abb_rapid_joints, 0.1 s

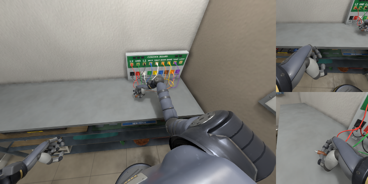R joints 18 18 22 86 56 -91 -15, 532 -314 38, -12 56 -82, 98 22 0, 2, tips 18 34 106, 19 57 108, 6 45 63, -10 43 56, -22 42 51. L joints 75 78 -107 128 50 -20 70, 412 182 89, -10 -57 -82, -98 18 0, 13, tips 17 -27 107, 17 -67 107, 7 -44 74, -10 -40 66, -22 -39 60. Torso joints 752. Base. Head -34 46. Camera 117 -45 605, 57 -39 -72, -56 -83 0
T_ROB_R: MoveAbsJ [18.1,18.3,22.0,86.2,56.2,-91.1,-15.1], vmax, fine, tool0;
T_ROB_R: g_MoveTo 1.6;
T_ROB_R: Set_thumb [17.6,34.1,106.3];
T_ROB_R: Set_index [18.6,56.5,108.0];
T_ROB_R: Set_middle [6.4,45.0,62.5];
T_ROB_R: Set_ring [-10.0,42.6,56.1];
T_ROB_R: Set_little [-21.8,41.5,50.6];
T_ROB_L: MoveAbsJ [75.0,78.2,-106.6,127.9,50.4,-19.6,69.8], vmax, fine, tool0;
T_ROB_L: g_MoveTo 13.0;
T_ROB_L: Set_thumb [16.8,-27.3,106.7];
T_ROB_L: Set_index [17.3,-67.1,107.2];
T_ROB_L: Set_middle [6.5,-43.6,74.1];
T_ROB_L: Set_ring [-10.0,-40.3,66.2];
T_ROB_L: Set_little [-21.6,-39.2,59.7];
Set_torso [752.4];
Set_base [0.0,0.0,0.0];
Set_head [-34.3,45.9];

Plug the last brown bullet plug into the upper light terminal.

T_ROB_R: MoveAbsJ [18.4,18.9,22.4,86.2,56.7,-91.8,-14.9], vmax, fine, tool0;
T_ROB_R: g_MoveTo 0.0;
T_ROB_R: Set_thumb [19.5,48.2,98.3];
T_ROB_R: Set_index [21.8,42.0,98.5];
T_ROB_R: Set_middle [6.4,45.0,62.4];
T_ROB_R: Set_ring [-10.2,42.8,55.9];
T_ROB_R: Set_little [-21.1,41.5,51.3];
T_ROB_L: MoveAbsJ [74.9,78.2,-106.6,127.9,50.3,-19.6,69.9], vmax, fine, tool0;
T_ROB_L: g_MoveTo 13.4;
T_ROB_L: Set_thumb [16.8,-27.4,106.7];
T_ROB_L: Set_index [18.0,-67.4,107.3];
T_ROB_L: Set_middle [6.5,-43.6,74.2];
T_ROB_L: Set_ring [-10.1,-40.4,66.2];
T_ROB_L: Set_little [-21.2,-39.3,59.2];
